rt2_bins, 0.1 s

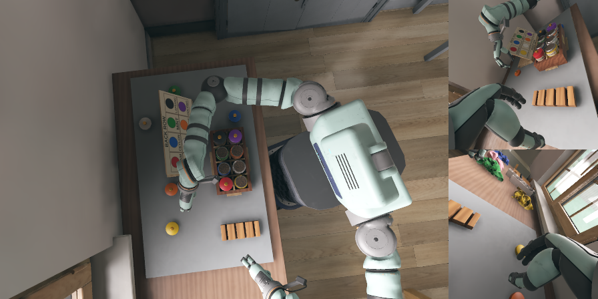R 596 -79 139, -2 -1 -100, 69 73 -2, 24, tips 13 21 104, 18 57 105, 3 57 105. L 469 202 165, 0 1 -100, -50 87 0, 59, tips 13 -3 105, 18 -75 105, 3 -75 105. Base. Camera 469 -70 1105, -5 -13 -99, -93 38 0

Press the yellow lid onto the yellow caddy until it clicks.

0 146 140 123 128 127 118 179 128 128 128 128 128 128 128 128 128 128 128 128 128 128 128 67 128 128 128 128 128 128 128 128 128 128 128 128
